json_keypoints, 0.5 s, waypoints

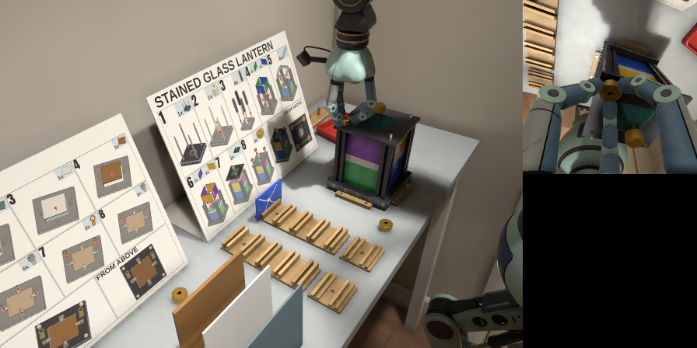R 388 -9 961, 0 0 -100, -37 -93 0, 21, tips 0 -18 146, 16 9 146, -16 9 146. Base. Camera 158 774 1396, 39 -71 -58, -89 -46 -3
{"arm": {"points": [388.0, -8.6, 1080.8, 396.0, 10.0, 960.8, 381.0, -27.7, 960.9], "thumb": [0.0, -17.6, 146.4], "index": [16.2, 9.4, 145.7], "middle": [-15.9, 9.2, 145.7]}, "base": [0.0, 0.0, 0.000]}

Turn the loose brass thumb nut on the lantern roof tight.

{"arm": {"points": [387.4, -8.7, 1080.7, 400.7, -5.0, 960.8, 375.0, -12.8, 960.7], "thumb": [0.0, -16.2, 145.5], "index": [14.7, 7.9, 144.7], "middle": [-14.5, 8.1, 144.7]}, "base": [0.0, 0.1, 0.000]}
